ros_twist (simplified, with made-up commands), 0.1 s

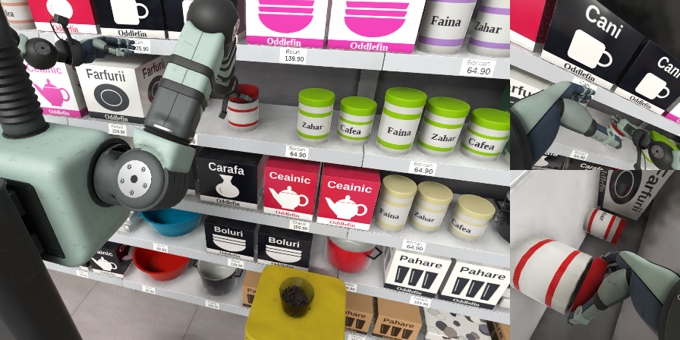R 657 -167 1146, 74 -41 -53, 51 86 6, 81, tips 11 -17 100, 18 94 101, 4 96 102, -11 90 102. L 454 70 1317, 41 -89 -18, -91 -41 -3, 81, tips 13 10 103, 18 -89 104, 3 -89 105, -11 -90 102. Camera -316 -512 1522, 80 24 -55, 29 -96 0

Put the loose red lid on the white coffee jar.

right_twist: {linear: {x: -0.004, y: -0.006, z: -0.033}, angular: {x: 0.00, y: 0.00, z: 0.00}}
right_gripper: {position: 0.081}
right_thumb: {thumb_x: 0.000, thumb_y: 0.000, thumb_z: 0.000}
right_index: {index_x: 0.000, index_y: 0.000, index_z: 0.000}
right_middle: {middle_x: 0.000, middle_y: 0.000, middle_z: 0.000}
right_ring: {ring_x: 0.000, ring_y: 0.000, ring_z: 0.000}
left_twist: {linear: {x: 0.000, y: 0.000, z: 0.000}, angular: {x: 0.00, y: 0.00, z: 0.00}}
left_gripper: {position: 0.081}
left_thumb: {thumb_x: 0.000, thumb_y: 0.000, thumb_z: 0.000}
left_index: {index_x: 0.000, index_y: 0.000, index_z: 0.000}
left_middle: {middle_x: 0.000, middle_y: 0.000, middle_z: 0.000}
left_ring: {ring_x: 0.000, ring_y: 0.000, ring_z: 0.000}
